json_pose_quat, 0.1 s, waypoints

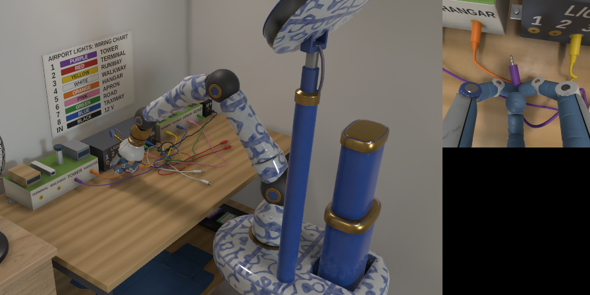R 631 69 29, 40 7 -91, -34 -92 -22, 11, tips 0 -8 135, 10 7 133, 18 -11 95. Base. Camera -516 1185 960, 49 -74 -46, -82 -57 4
{"arm": {"position": [0.631, 0.069, 0.029], "rotation": [0.076, -0.959, 0.191, -0.195], "gripper": 0.011, "thumb": [0.000, -0.008, 0.135], "index": [0.010, 0.007, 0.133], "middle": [0.018, -0.011, 0.095]}, "base": [0.000, 0.000, 0.000]}

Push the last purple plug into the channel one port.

{"arm": {"position": [0.654, 0.056, 0.019], "rotation": [0.064, -0.936, 0.262, -0.226], "gripper": 0.007, "thumb": [0.000, -0.006, 0.134], "index": [0.007, 0.003, 0.130]}}
